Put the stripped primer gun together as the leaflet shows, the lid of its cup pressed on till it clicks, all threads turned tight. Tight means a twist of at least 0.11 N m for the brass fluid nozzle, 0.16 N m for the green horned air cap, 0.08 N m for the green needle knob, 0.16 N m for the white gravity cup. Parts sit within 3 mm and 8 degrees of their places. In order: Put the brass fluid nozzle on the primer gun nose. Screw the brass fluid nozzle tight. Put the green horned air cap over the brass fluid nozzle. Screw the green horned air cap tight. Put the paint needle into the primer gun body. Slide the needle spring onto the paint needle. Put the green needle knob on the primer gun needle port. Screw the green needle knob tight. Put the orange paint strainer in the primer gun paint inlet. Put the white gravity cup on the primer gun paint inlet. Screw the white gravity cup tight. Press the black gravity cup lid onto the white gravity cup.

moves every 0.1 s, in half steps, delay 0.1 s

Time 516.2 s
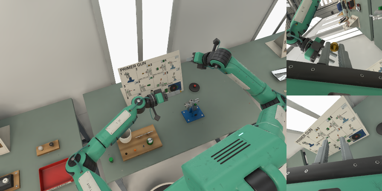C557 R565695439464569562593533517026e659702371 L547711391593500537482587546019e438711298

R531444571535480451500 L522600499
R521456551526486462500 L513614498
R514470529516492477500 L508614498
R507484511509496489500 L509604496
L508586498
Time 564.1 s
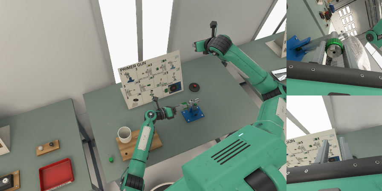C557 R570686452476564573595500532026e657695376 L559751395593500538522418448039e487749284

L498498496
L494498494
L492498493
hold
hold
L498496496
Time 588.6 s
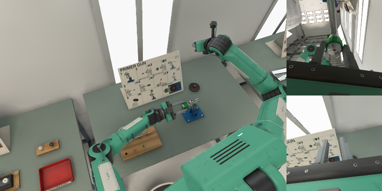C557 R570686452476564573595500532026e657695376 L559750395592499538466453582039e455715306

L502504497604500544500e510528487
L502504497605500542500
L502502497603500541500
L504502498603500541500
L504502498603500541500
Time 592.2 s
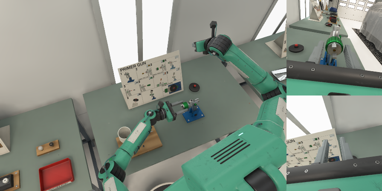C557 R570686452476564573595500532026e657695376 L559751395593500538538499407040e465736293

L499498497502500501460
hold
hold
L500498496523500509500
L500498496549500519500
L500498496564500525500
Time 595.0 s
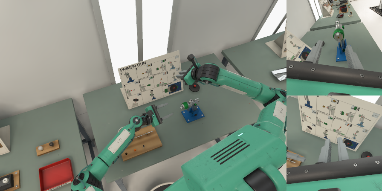C557 R545715414450571549555483582015e660703370 L531742384583517553545533417053e428718281

R466566446505468496500 L425470473472472505500
R464568442505466496500 L420476470472470505500
R462570441505466496500 L412480468470466504500e451310513
R459578435506464497500 L398488464469462505500e469326501
R454586427510460499500 L383494458467456504500
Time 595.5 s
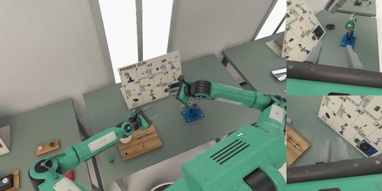C557 R535734400440572534527478594015e659711367 L510735377565535567568514428053e411672283

R450592423509456501500 L378496455467452504500
R449594420511456502500 L372496454468448503500
R451594421512456503500 L375496453471448502500
R449592420513456505500 L375496453476446502500e491424451
R453582425511460504500 L376494454478446501500e482460439
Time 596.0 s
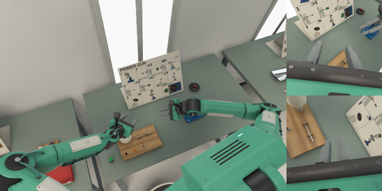C557 R521760379429569514488468594015e653723362 L477734365531555577593499464053e408642272

R458572432510466506500 L377496452481446501500e473488427
R466556446509472505500 L376494451484444500500e467512417
R478538462507482504500 L379494449488442500500e464536410
R487520479503490502500 L378494451490442501500e467558409
R497508489 L379494449494442503500e471574410
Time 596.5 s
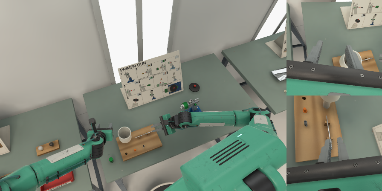C557 R512775365424565501467460585015e647729360 L444732352491566574599497515053e400646248

R499500497500498500500 L377494450496442502500e480566419
L375496449500442504500e489542438
L383496451503444506500e494520458
L400496456505452507500
L422494467504462505500
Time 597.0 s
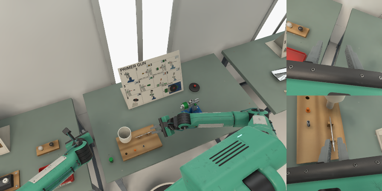C557 R512776364424565500465459585015e647729361 L411731339454567559578500562053e397656232

L446496478504472505500
R503498499 L470498487502484504500
L488500493
hold
hold
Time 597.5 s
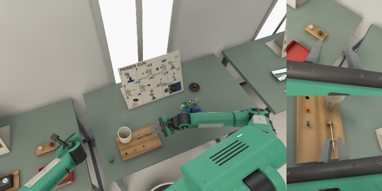C557 R512776364424565500466460585015e647729361 L401731334443564551566500575053e397657230

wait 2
L503498499
R503500499 L504498500
L504498500
L504498500
hold
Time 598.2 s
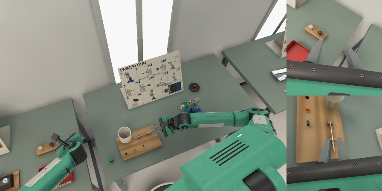C557 R512776364424565500466460585015e647729361 L401731335443564551566500575053e397657231

hold
R502504501 L501498498
R502512501
R499522502
R497530505
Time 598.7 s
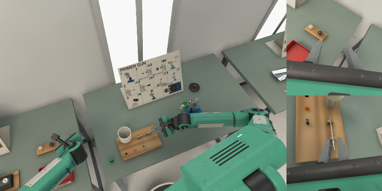C557 R512779365424565500465460585015e647729361 L401731335443564551566500575053e397657231

R498534508
R498532508
R498524503e491502504
R501516503
R502506501
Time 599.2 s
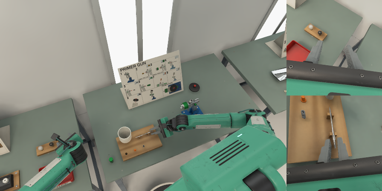C557 R511786367424565500465459585015e645731361 L401731335443564551566500575053e397657231

hold
hold
R501498498502500501485
hold
R501500498500500500500
hold
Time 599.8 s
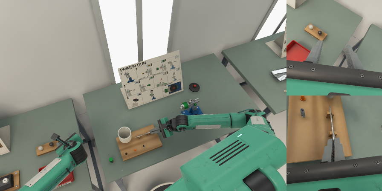C557 R511787367424565500466459584004e645731360 L401731335443564551566500575053e397657231

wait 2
R501492498
R501484498
R504468500
R509452501497500501500
R514428504494498499500
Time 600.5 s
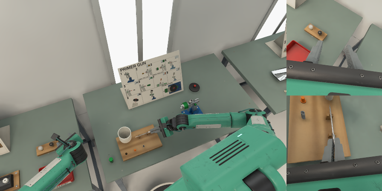C557 R512782367424565500466459585004e646729362 L401731335443564551566500575053e397657231

R518408506489498498500
R525392510488500497500
R530384513486500496500
R534376513486498496500e526422538
R534374513484498495500e524422535
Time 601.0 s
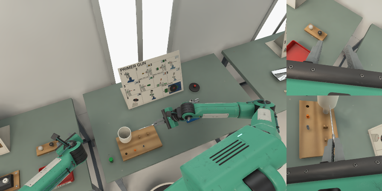C557 R518756370425566493465469588004e653712370 L401731335443564551566500575053e397657231

R532376512484498495500e522428526
R533378515484498495500
R544392521484500495500
R554410527484500495500
R569436537484498495500
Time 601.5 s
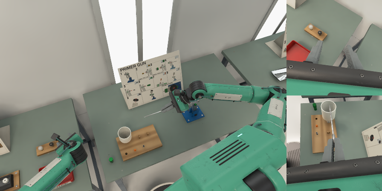C557 R529723376429568482463485592004e661694374 L401731335443564551566500575053e396657231

R585456549485498494500
R597480556485500494500
R607494562485500494500
R609498563485500494500
R609498563486500492500
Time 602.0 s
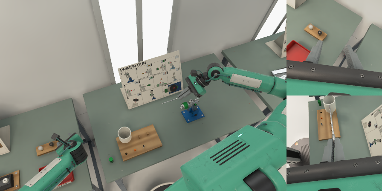C557 R552718390432568473462499593004e676676364 L401731335443564551566500575053e397657231

R609500563486500492500
R606506564486500492500
R601518561486500492500
R594534554486498492500
R585556549486498492500
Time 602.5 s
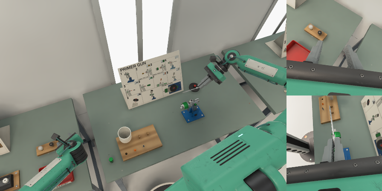C557 R581720407436568465463513592004e680668360 L401731335443564551566500575053e397657231

R578576545487500490500
R565582535489500491500
R553574528491500492500
R536558518492500493500
R523538509494500494500
